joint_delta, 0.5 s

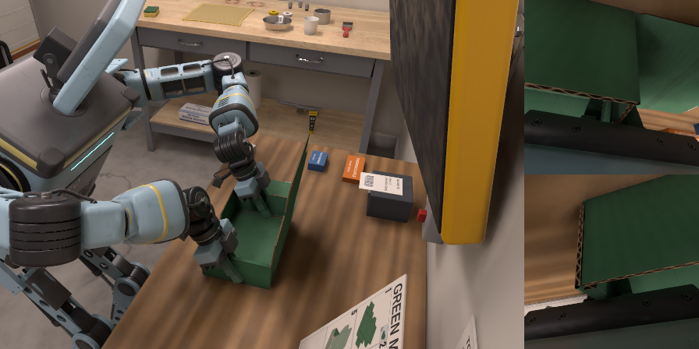R joints 145 23 -123 109 70 -58 92, 574 -100 24, 51 1 -86, -2 100 0, 10. L joints 131 35 -106 110 64 -72 82, 574 142 18, 49 1 -87, -1 100 1, 22. Torso joints 343. Base. Camera 802 -722 803, -22 77 -60, 95 30 3

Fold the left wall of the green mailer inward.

R488491492491482500516499 L592574539567600445451500 B500500500
